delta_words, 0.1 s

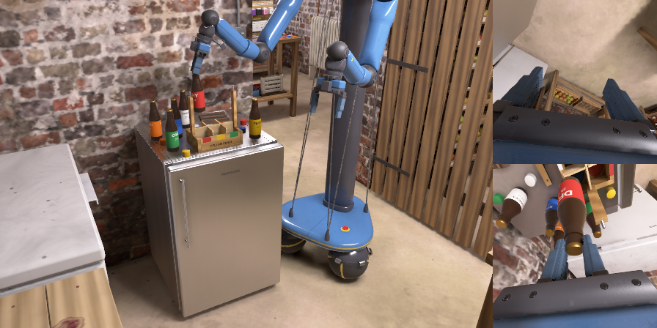R -226 442 1828, -33 94 -8, 30 2 -95, 26. L 290 533 1520, -16 96 -22, 79 0 -61, 94. Base. Camera 1626, -1 44 90, 100 1 0

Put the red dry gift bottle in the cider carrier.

R right 25 down 12 near 46 tipnear 1 tipleft 1 close 26 L right 1 B500500500
